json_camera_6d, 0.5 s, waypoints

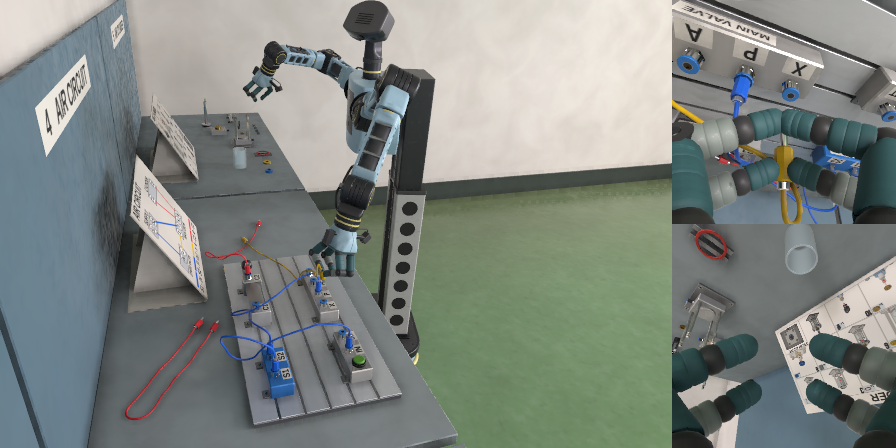R -335 -509 2023, -47 65 59, -48 38 -79, 29, tips 19 -23 109, 19 23 109, -19 23 109, -19 -23 109. L -21 130 1180, -32 92 23, 60 39 -70, 0, tips 19 3 110, 19 -6 110, -19 -10 107, -19 10 107. Base. Camera 1586, 4 -89 -45
{"right": {"position": [-0.335, -0.509, 2.023], "rotation": [0.739, 0.659, -0.136, -0.481, 0.376, -0.792], "gripper": 0.029, "thumb": [0.019, -0.023, 0.109], "index": [0.019, 0.023, 0.109], "middle": [-0.019, 0.023, 0.109], "ring": [-0.019, -0.023, 0.109]}, "left": {"position": [-0.021, 0.130, 1.180], "rotation": [0.733, 0.083, 0.675, 0.601, 0.385, -0.700], "gripper": 0.000, "thumb": [0.019, 0.003, 0.110], "index": [0.019, -0.006, 0.110], "middle": [-0.019, -0.010, 0.107], "ring": [-0.019, 0.010, 0.107]}, "base": [0.000, 0.000, 0.000]}

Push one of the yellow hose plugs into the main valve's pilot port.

{"right": {"position": [-0.335, -0.509, 2.023], "rotation": [0.739, 0.660, -0.136, -0.481, 0.376, -0.792], "gripper": 0.029, "thumb": [0.019, -0.023, 0.109], "index": [0.019, 0.023, 0.109], "middle": [-0.019, 0.023, 0.109], "ring": [-0.019, -0.023, 0.109]}, "left": {"position": [-0.022, 0.148, 1.181], "rotation": [0.777, 0.387, 0.496, 0.317, 0.440, -0.840], "gripper": 0.000, "thumb": [0.019, -0.008, 0.100], "index": [0.019, 0.011, 0.094], "middle": [-0.019, 0.002, 0.097], "ring": [-0.019, -0.002, 0.097]}, "base": [0.000, 0.000, 0.000]}
